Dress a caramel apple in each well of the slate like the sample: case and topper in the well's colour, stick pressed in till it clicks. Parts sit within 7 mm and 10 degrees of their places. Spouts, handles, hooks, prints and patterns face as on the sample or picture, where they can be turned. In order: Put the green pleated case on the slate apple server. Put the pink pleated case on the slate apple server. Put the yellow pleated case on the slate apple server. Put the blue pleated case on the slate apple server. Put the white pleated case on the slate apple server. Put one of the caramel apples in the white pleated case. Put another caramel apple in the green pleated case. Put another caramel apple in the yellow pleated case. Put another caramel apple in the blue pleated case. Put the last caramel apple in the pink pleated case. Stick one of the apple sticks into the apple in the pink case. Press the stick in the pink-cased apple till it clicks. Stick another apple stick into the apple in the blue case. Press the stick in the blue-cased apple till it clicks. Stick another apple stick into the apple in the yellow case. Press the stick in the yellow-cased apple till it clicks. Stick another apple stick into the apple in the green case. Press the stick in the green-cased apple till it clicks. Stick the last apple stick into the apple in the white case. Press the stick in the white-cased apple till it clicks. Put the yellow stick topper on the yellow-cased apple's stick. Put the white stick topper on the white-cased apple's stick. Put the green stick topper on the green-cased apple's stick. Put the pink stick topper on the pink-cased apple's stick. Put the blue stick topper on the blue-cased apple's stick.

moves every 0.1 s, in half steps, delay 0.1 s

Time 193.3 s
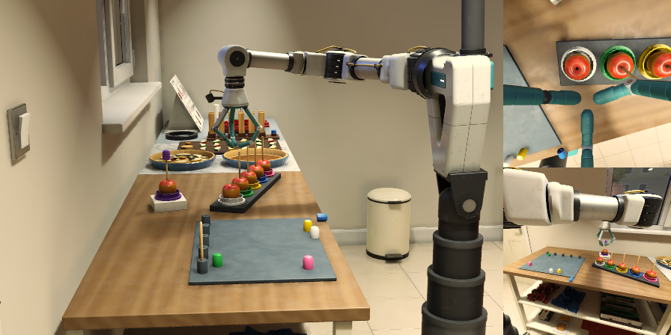C512 R487597750500600500575500566017t500485667i513508667m487508667e567534784

R483496347e426500447
R485498349
R485498349
R485498349
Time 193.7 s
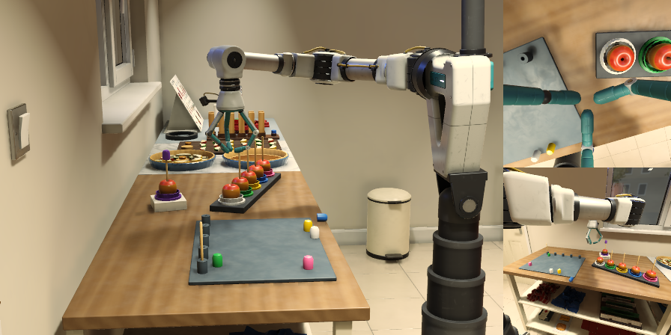C512 R484597726500600500575500566017t500485667i513508667m487508667e555534775

R483498349
R483498349
R483498349
R483498349
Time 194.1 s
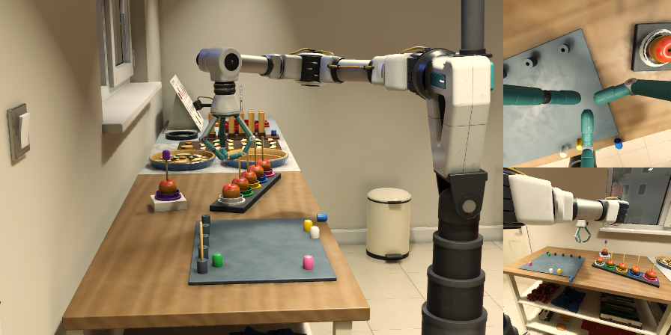C512 R481597703500600500575500566017t500485667i513508667m487508667e543535762

R485496349
R485496347
R485496347
R483498347
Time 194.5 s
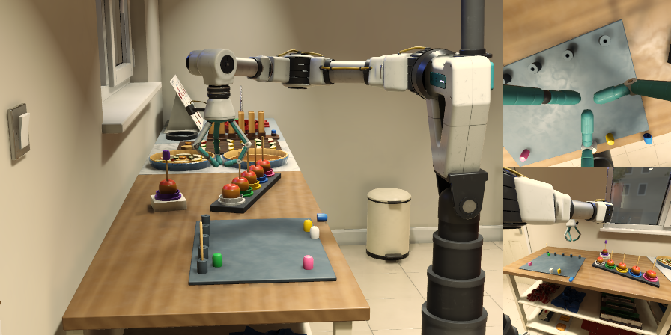C512 R478597680500600500575499566017t500485667i513508667m487508667e533535745

R483498349
R483500349
R485502349
R485508349
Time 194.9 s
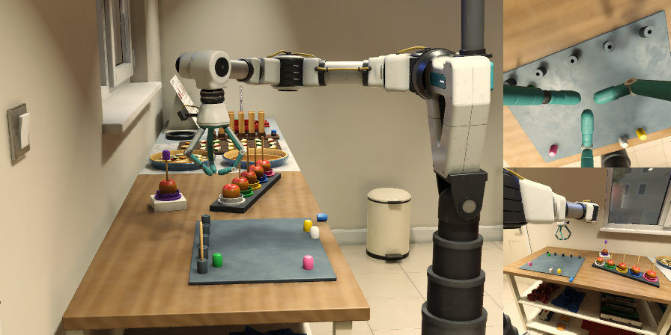C512 R475597656501600500575499566017t500485667i513508667m487508667e525534725

R485514351
R483522351
R484528355
R484536361
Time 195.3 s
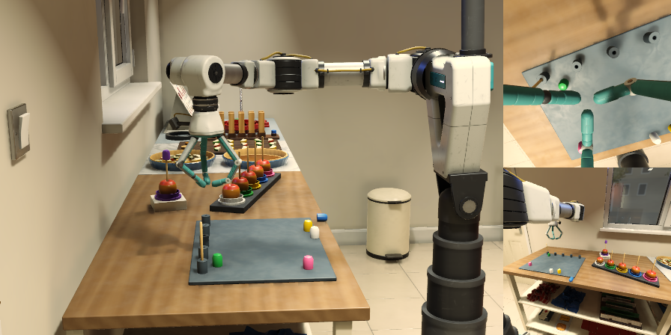C512 R472600633501600500575499566017t500485667i513508667m487508667e523534703

R488540373
R493544404
R496544438
R499532470
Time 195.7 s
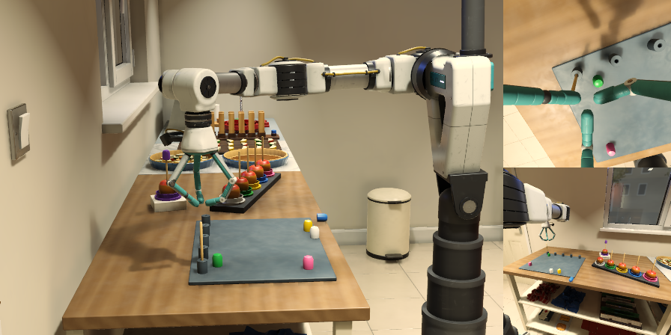C512 R470606614501600500575499566017t500485667i513508667m487508667e525537684

hold
hold
hold
hold
